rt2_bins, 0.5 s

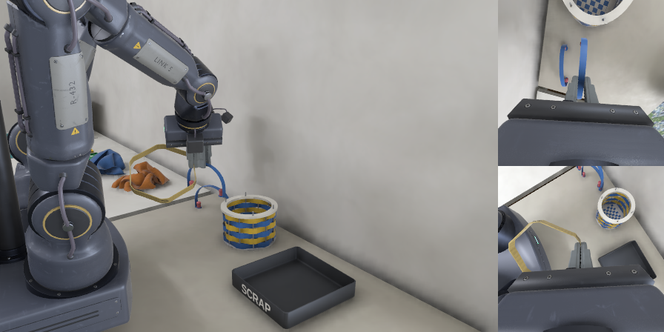R 339 -67 292, 19 52 -83, 94 -34 0, 0. L 499 229 183, 0 0 -100, -93 -37 0, 11. Base. Camera -23 -924 576, 48 82 -31, 86 -51 -1

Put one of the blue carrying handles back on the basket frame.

0 128 128 128 128 128 128 255 134 115 145 128 128 123 238 128 128 128
